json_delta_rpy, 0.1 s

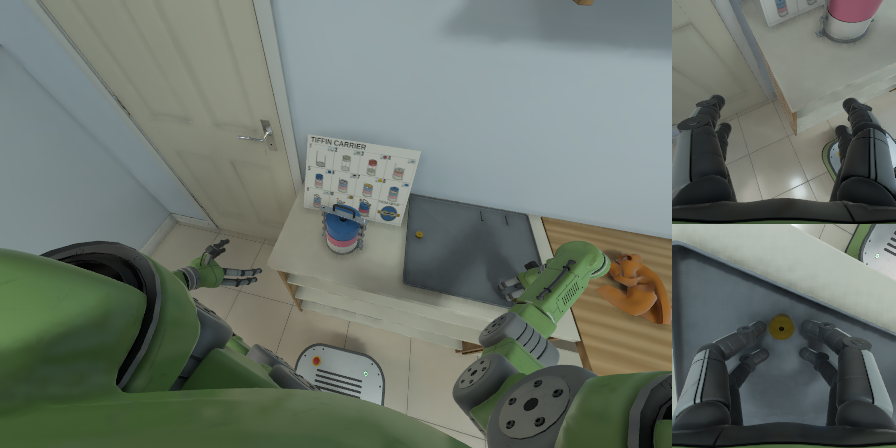R 459 -523 20, -1 0 -100, -36 93 0, 37, tips 19 -26 147, 18 27 147, -18 26 146, -18 -27 146. L 329 374 134, 69 -24 -68, -44 -89 -13, 126, tips 18 74 147, 18 -74 147, -18 -74 147, -18 74 147. Base. Camera 102 14 776, 55 12 -83, 21 -98 0

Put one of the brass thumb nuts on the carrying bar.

{"right": {"grip": 0.24, "thumb": {"thumb_x": 0.0, "thumb_y": 2.5, "thumb_z": 0.0}, "index": {"index_x": 0.0, "index_y": -2.5, "index_z": 0.0}, "middle": {"middle_x": 0.0, "middle_y": -4.0, "middle_z": 0.0}, "ring": {"ring_x": 0.0, "ring_y": 3.5, "ring_z": 0.0}}}
